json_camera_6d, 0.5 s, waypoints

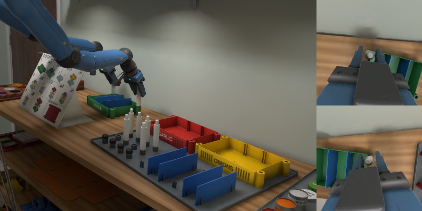R -92 -63 1731, 27 72 63, 78 22 -59, 38. L -245 -129 1941, 36 75 56, 64 25 -73, 38. Base. Camera 527, 6 -96 -27
{"right": {"position": [-0.092, -0.063, 1.731], "rotation": [0.563, -0.655, 0.504, 0.780, 0.220, -0.586], "gripper": 0.038}, "left": {"position": [-0.245, -0.129, 1.941], "rotation": [0.683, -0.620, 0.386, 0.636, 0.246, -0.731], "gripper": 0.038}, "base": [0.000, 0.000, 0.000]}

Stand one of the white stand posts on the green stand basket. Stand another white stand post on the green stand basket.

{"right": {"position": [-0.103, -0.122, 1.709], "rotation": [0.566, -0.642, 0.517, 0.780, 0.214, -0.588], "gripper": 0.038}, "left": {"position": [-0.247, -0.187, 1.906], "rotation": [0.696, -0.599, 0.395, 0.630, 0.245, -0.737], "gripper": 0.038}, "base": [0.000, 0.000, 0.000]}
